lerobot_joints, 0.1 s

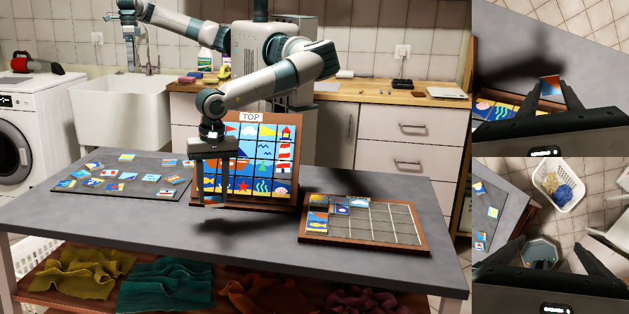R joints 115 53 -94 115 -69 98 -96, 508 -278 301, 0 0 -100, -35 -94 0, 128. L joints 106 66 -122 78 100 -74 80, 599 603 77, 0 0 -100, 95 -32 0, 51. Torso joints 670. Base. Camera 1128 1608 610, -48 -81 -35, -86 51 0
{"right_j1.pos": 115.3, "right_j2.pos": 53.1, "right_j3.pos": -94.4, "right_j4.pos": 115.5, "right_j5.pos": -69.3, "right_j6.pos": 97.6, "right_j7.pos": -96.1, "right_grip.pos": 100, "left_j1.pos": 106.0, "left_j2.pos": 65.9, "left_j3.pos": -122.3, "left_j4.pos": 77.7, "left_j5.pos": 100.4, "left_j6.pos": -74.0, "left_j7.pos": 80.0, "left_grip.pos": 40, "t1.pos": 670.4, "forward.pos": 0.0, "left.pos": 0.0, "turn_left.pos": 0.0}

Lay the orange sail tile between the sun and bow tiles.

{"right_j1.pos": 115.3, "right_j2.pos": 53.0, "right_j3.pos": -94.4, "right_j4.pos": 115.4, "right_j5.pos": -69.4, "right_j6.pos": 97.6, "right_j7.pos": -96.1, "right_grip.pos": 100, "left_j1.pos": 108.0, "left_j2.pos": 73.4, "left_j3.pos": -122.5, "left_j4.pos": 79.7, "left_j5.pos": 97.7, "left_j6.pos": -75.8, "left_j7.pos": 88.4, "left_grip.pos": 35, "t1.pos": 670.4, "forward.pos": 0.0, "left.pos": -0.1, "turn_left.pos": 0.0}
